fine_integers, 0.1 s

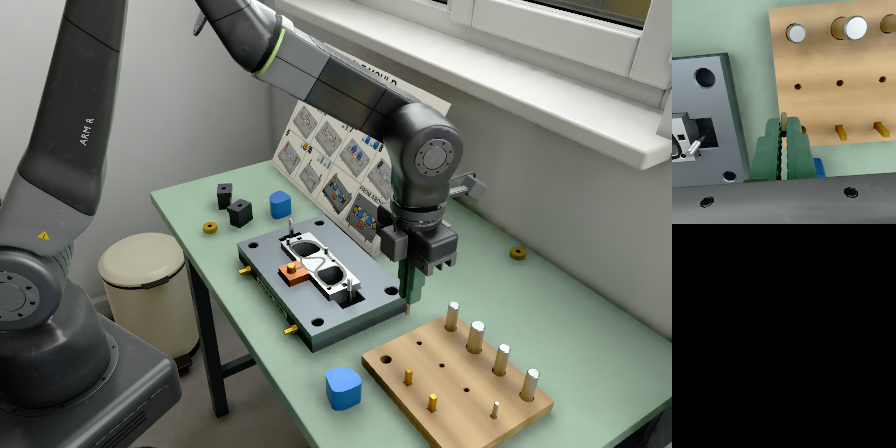R 381 -383 103, 0 -1 -100, -41 -91 0, 5. Camera -166 -630 611, 69 47 -56, 56 -83 0
38054,-38267,10271,30670,-6563,26,455

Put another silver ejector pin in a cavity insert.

39740,-33271,10836,30720,-6573,43,0
